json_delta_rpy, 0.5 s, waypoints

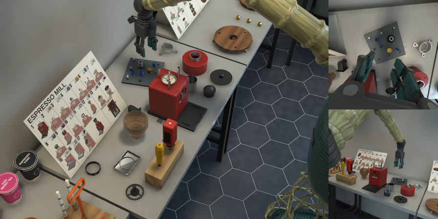R 881 -444 179, 0 0 -100, -59 -80 0, 53. Base. Camera 485 972 1452, 14 -64 -75, -98 -21 0

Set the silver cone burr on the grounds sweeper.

{"arm": {"position": {"x": 48.0, "y": -57.0, "z": -104.5}, "rotation": {"roll": -0.3, "pitch": -0.4, "yaw": -8.7}}}
